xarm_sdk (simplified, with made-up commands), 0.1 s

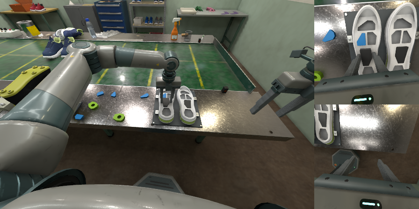R 441 -393 206, 0 0 -100, 0 -100 0, 88. L 584 14 57, -1 0 -100, 16 -99 0, 48. Base. Head 8 49. Camera 133 9 547, 64 9 -76, 14 -99 0
right.set_servo_cartesian([441.3, -393.5, 206.1, 180.0, 0.1, 0.0])
right.set_gripper_position(584)
left.set_servo_cartesian([584.1, 14.4, 56.6, -179.8, 0.3, 9.1])
left.set_gripper_position(316)
base.move(0.0, 0.0, 0.0)
head.move(8.0, 49.4)

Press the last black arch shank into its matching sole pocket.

right.set_servo_cartesian([440.4, -393.3, 206.6, 179.9, 0.0, 0.0])
left.set_servo_cartesian([584.0, 14.3, 64.8, -179.8, 0.2, 9.1])
left.set_gripper_position(369)
base.move(0.0, -0.2, 0.0)
head.move(7.9, 49.4)
